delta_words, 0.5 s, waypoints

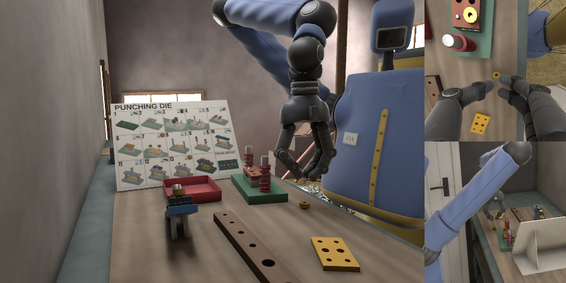R 207 180 663, 0 100 -1, 99 0 16, 8, tips 0 -14 172, 15 16 175, -15 16 175. Camera 281, 0 15 99, 100 3 0

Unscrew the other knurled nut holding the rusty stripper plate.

R left 15 up 66 away 24 cw 21 open 25t500486505i500511503m500511503
